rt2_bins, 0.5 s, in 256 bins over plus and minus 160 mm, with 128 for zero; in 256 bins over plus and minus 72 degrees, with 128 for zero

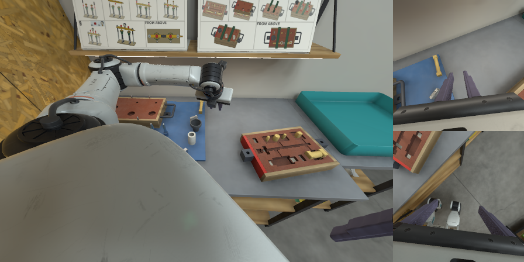R 346 -138 167, 0 0 -100, 0 -100 0, 128. L 509 418 105, 51 34 -79, 56 -83 0, 31. Base. Head 52 46. Camera 119 64 468, 43 55 -71, 79 -61 0

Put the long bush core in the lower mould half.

0 128 128 128 128 128 128 0 107 188 127 128 127 148 193 128 128 128 128 128
